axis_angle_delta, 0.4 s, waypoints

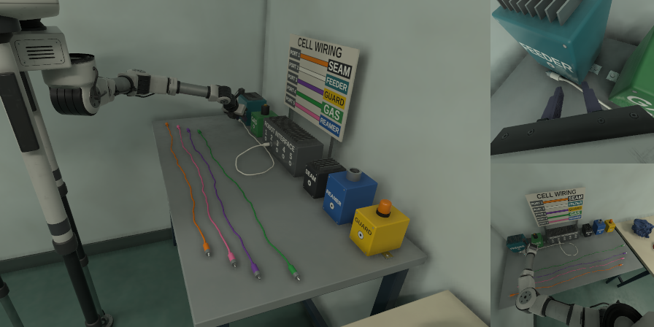R 963 279 49, 63 34 -70, 48 -88 0, 35. Base. Camera 190 -971 583, 48 74 -48, 85 -53 3

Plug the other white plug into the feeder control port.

position: 1.1 -2.0 -1.6; rotation: -0.03 -0.02 -1.00 5.9
base: 0.0 0.0 0.0
